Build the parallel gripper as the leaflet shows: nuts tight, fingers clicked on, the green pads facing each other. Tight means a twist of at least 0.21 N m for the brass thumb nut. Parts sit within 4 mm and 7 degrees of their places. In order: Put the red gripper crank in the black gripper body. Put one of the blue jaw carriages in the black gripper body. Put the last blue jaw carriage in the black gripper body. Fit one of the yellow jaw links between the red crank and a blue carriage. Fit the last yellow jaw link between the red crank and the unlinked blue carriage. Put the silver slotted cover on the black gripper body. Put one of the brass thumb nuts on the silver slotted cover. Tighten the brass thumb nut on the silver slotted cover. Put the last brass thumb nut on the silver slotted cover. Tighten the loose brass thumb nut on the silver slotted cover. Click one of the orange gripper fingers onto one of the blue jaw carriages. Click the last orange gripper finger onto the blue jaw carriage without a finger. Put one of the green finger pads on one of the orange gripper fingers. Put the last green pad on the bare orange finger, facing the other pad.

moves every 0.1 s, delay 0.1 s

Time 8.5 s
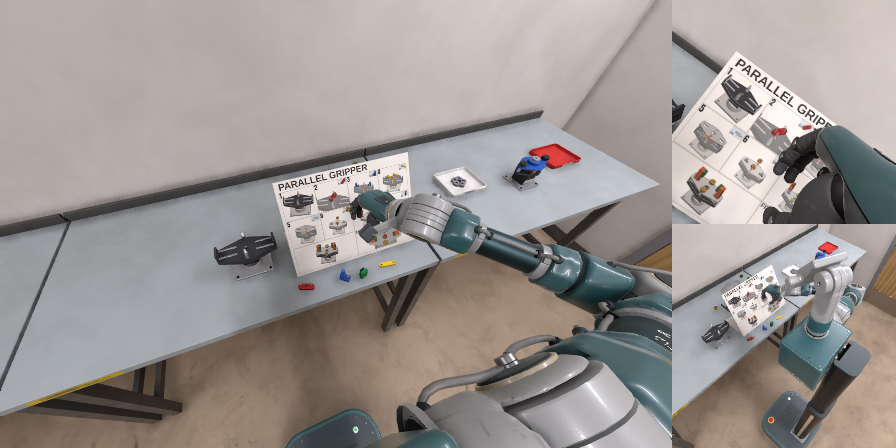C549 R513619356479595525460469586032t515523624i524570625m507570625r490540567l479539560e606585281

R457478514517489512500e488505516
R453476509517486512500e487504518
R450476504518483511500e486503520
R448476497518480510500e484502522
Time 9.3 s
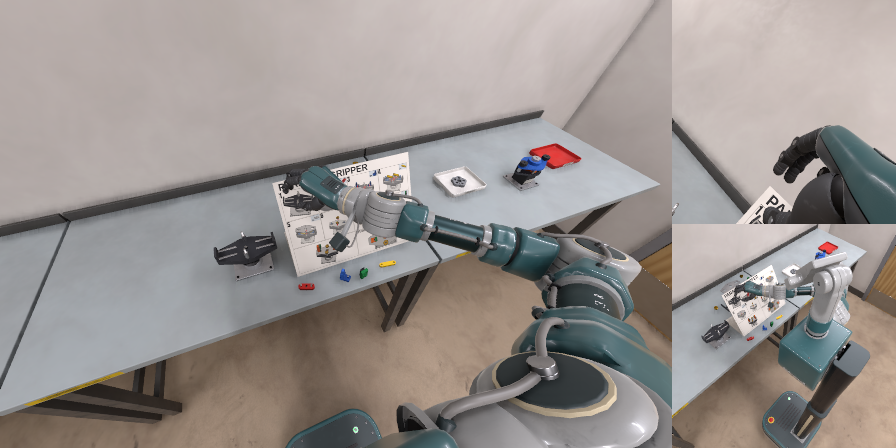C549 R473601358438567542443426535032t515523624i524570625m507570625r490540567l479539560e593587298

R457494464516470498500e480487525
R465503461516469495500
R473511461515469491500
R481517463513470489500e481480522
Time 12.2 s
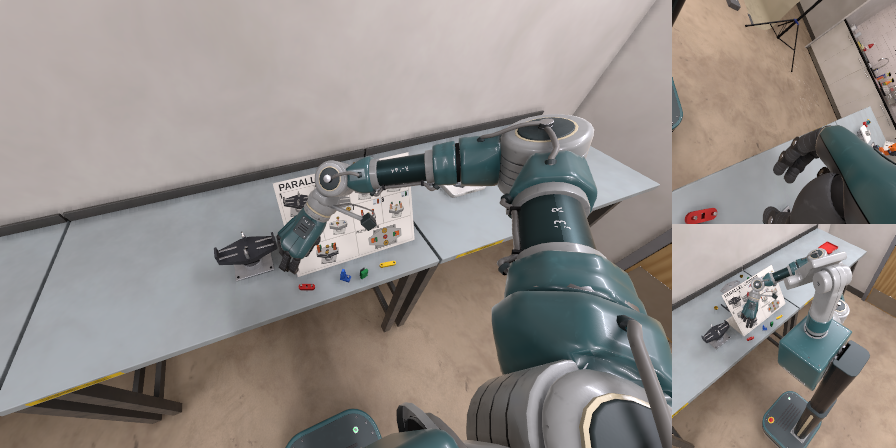C549 R478629333481597514440500420032t515523624i524570625m507570625r490540567l479539560e570553324

R499522504499486498500
R499536507499479498500
R499542509499475497500
R499544508499473497500
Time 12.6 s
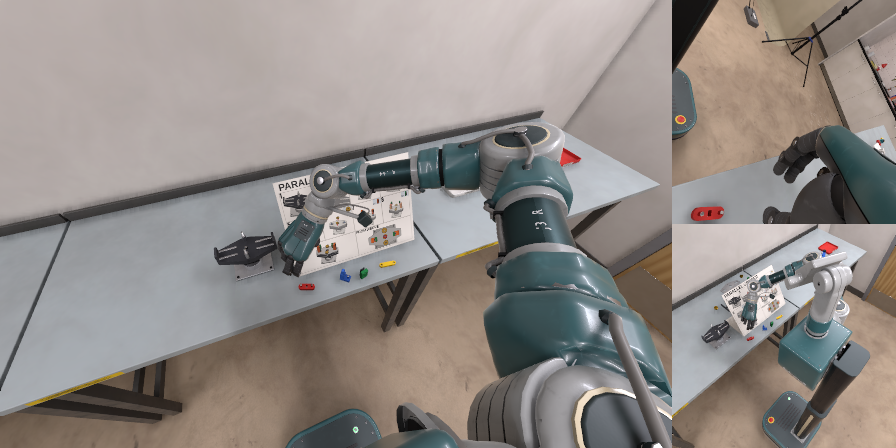C549 R478637335480598510454500411032t515523624i524570625m507570625r490540567l479539560e563558326

R499542508500475497500
R500538506501479498500
R500533504501484498500
R500527502501490499500
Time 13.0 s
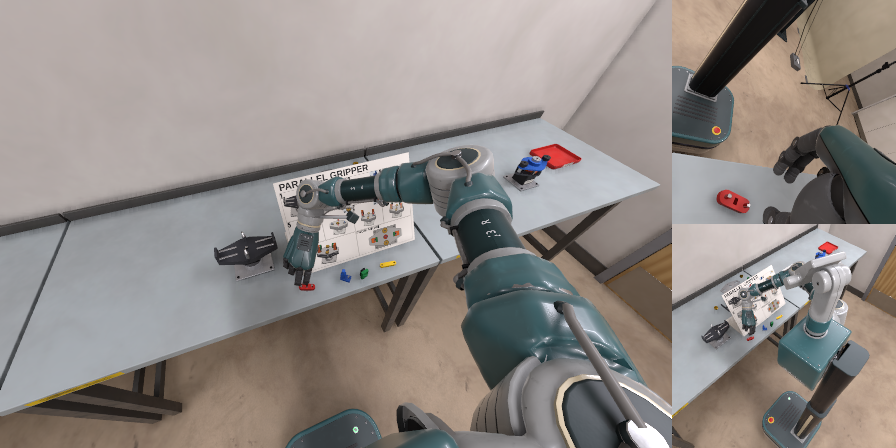C549 R478655339482598502487500401032t515523624i524570625m507570625r490540567l479539560e548569329

R500521501501495499500
R500511500
R499503499
hold
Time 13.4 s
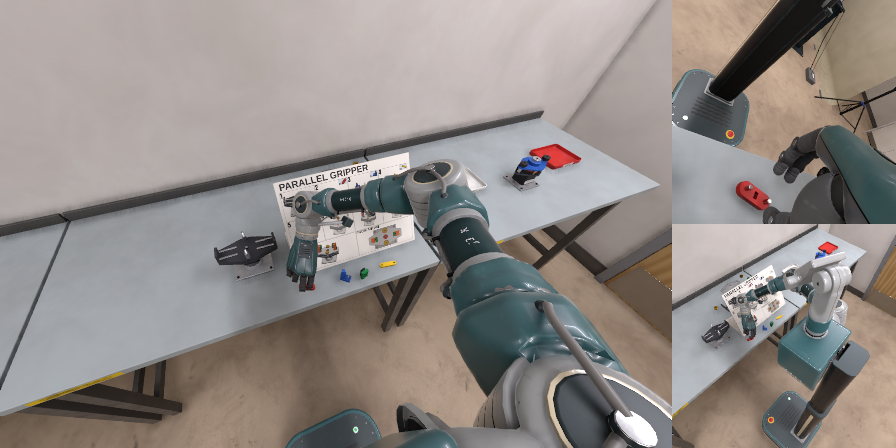C549 R479663340483599501497500400032t515523624i524570625m507570625r490540567l479539560e542574328

hold
R499508500
R499516501
R499519500
R499517500
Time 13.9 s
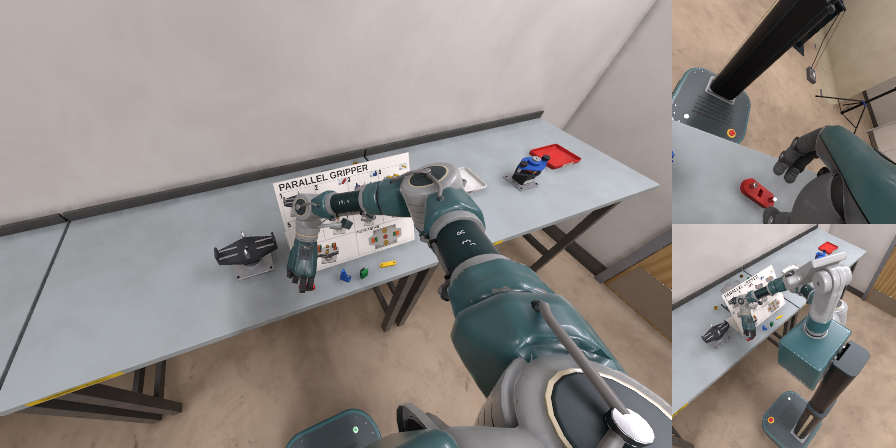C549 R478667340483599501497500400032t515523624i524570625m507570625r490540567l479539560e540576328

R499515499
R499511499
R499506499
R500502499
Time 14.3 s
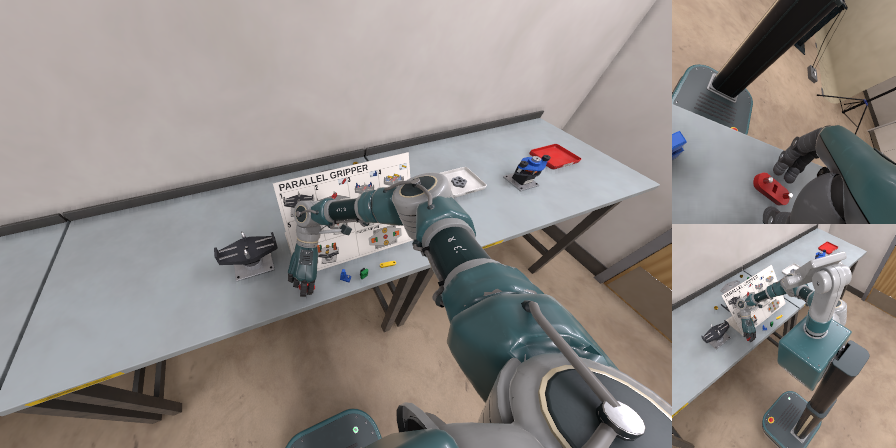C549 R478673340483599501497500400032t515523624i524570625m507570625r490540567l479539560e538581327

hold
hold
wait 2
R500501499
R500503499
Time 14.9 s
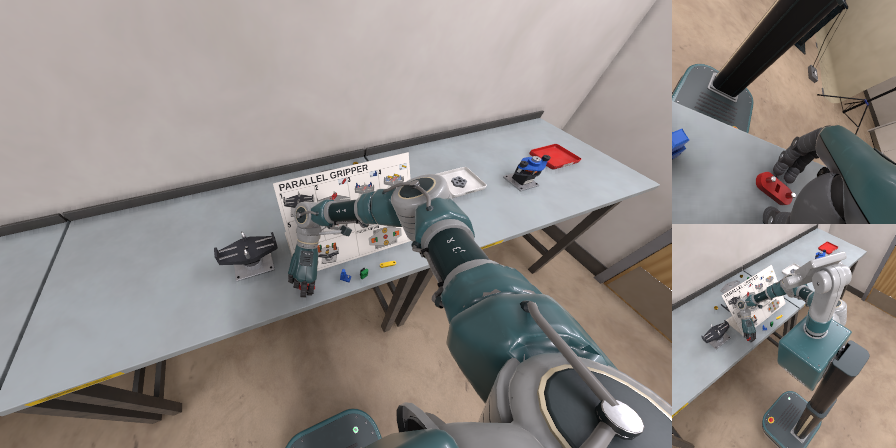C549 R478674340483599501497500400032t515523624i524570625m507570625r490540567l479539560e538581327

R499504498
R500499499
R499499499
hold
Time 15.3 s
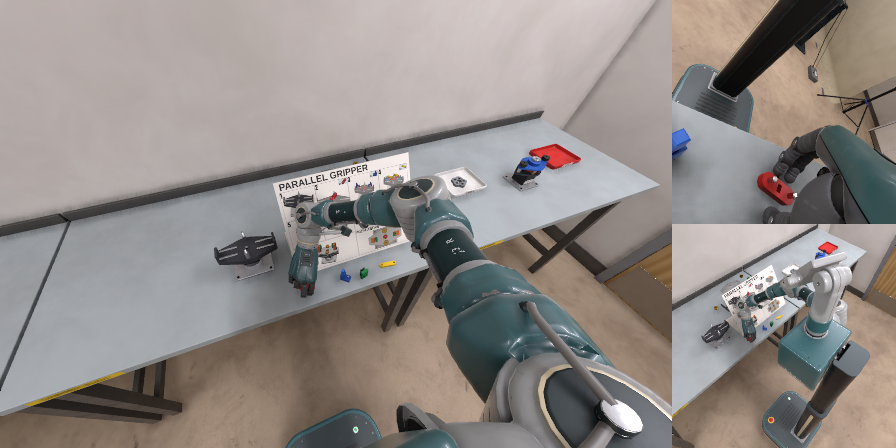C549 R478674341483599501497500400032t515523624i524570625m507570625r490540567l479539560e537581327

hold
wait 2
Rt500501500i500499500m500498500
Rt500505500i500496500m500495500
Rm500495500
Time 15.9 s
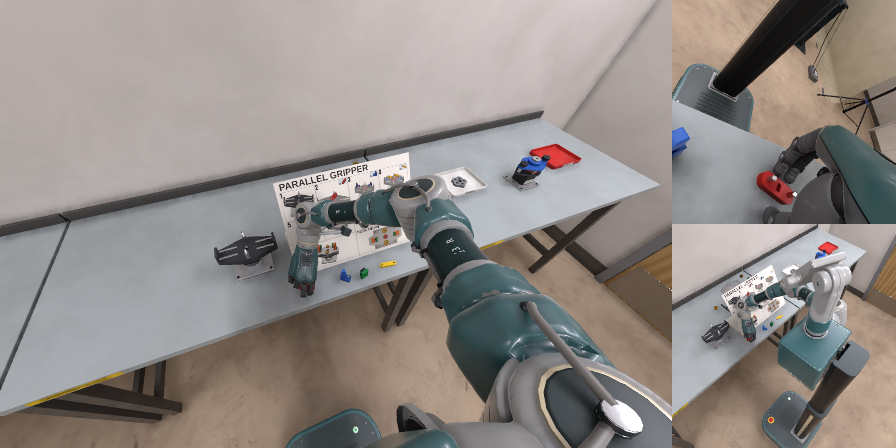C549 R478674341483599501497500400031t515523624i524570625m507570625r490540567l479539560e537581327

Ri500496500m500495500
Rt500503500i500496500m500495500
Rt500503500i500496500m500495500
Rt500503500i500496500m500495500
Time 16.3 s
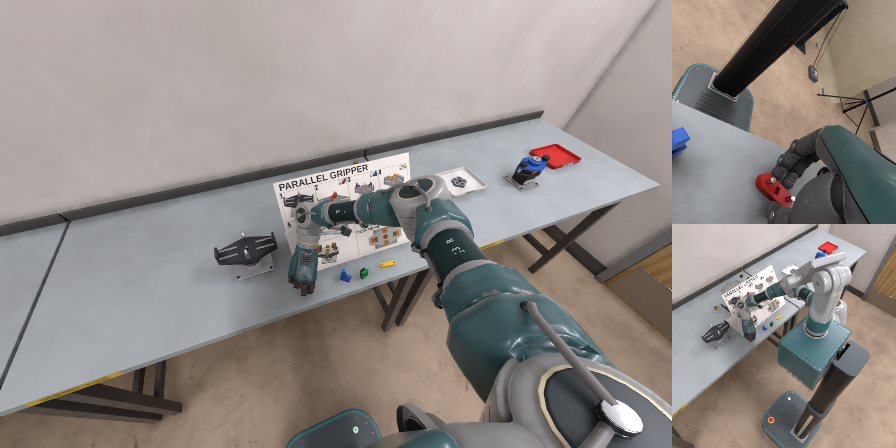C549 R478674341483599501497500400019t515529624i524564625m507562626r490540567l479539560e537581327

Rt500504500i500496500m500494500
Rt500499500i500495500m500499500
R500501499t500502500i500499500m500498499r500500499
Rt500508498i499498499m499496498r500500498l500500499
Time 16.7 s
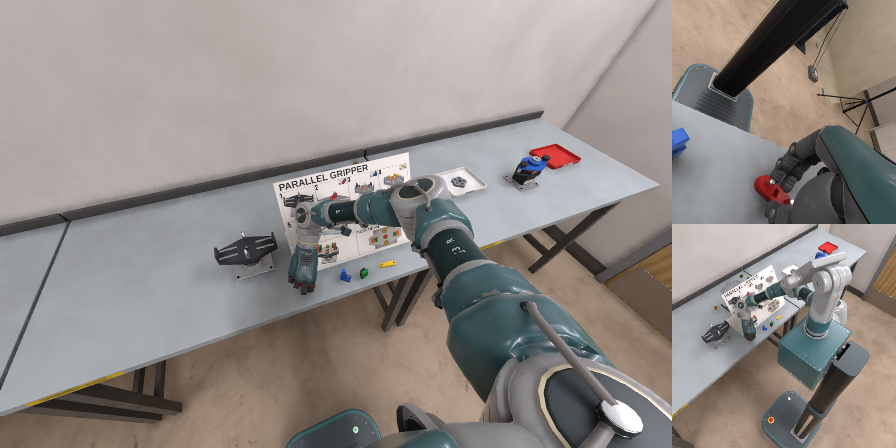C549 R478674341483599501497500400016t515529625i524560626m507559626r490540567l479539560e537581327

Rt501515496i499497498m499494497r500500497l500500497
R499501498t502516495i499495498m499493497r500500497
R499501498i499494498m500492497r500500497l501500497
Rr500500497
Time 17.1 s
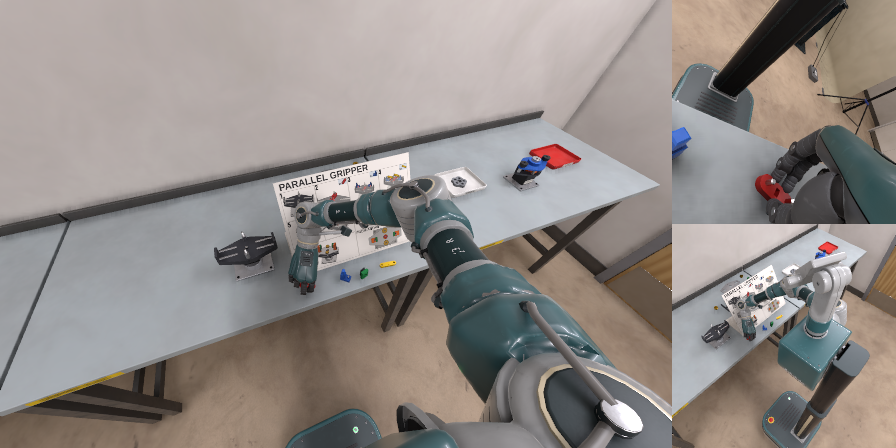C549 R478674341483599501497500400013t515531624i523561625m506558625r490540564l479539557e537581327

Rt501514496r500500497l501501498
Rr500500497l500500498
hold
Rr500501497l500500498
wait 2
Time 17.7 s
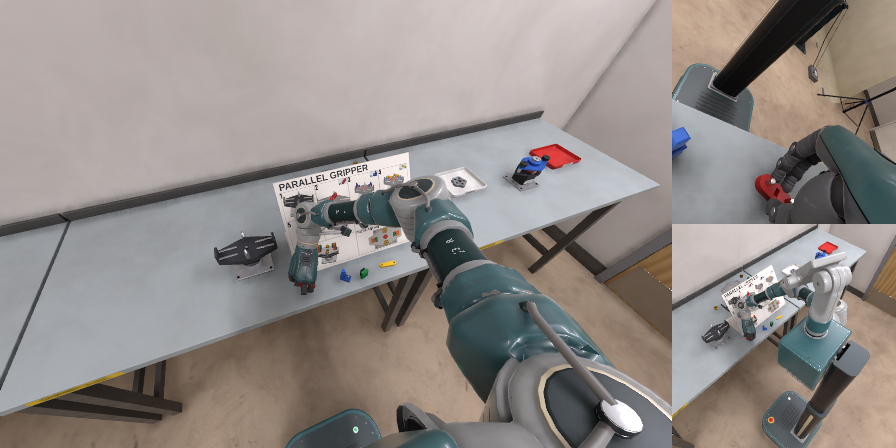C549 R478674341483599501497500400013t515531624i523560625m507558626r491540559l479540554e537581327

Rr499501499l500501499
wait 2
R500486495500498500500r500501499l500501499
R499473490500493500500
R498460478500483500500
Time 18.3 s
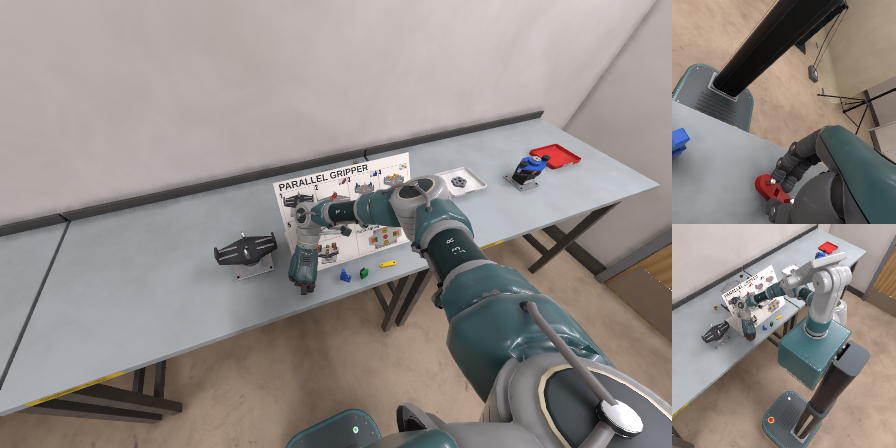C549 R478674341483599501497500400013t515531624i523560625m507558626r490541557l478541552e538580327

R498456464499474500500
R498454458500468500500
R498456456500466500500
R497459457500467500500i500496499m500497498r500501500
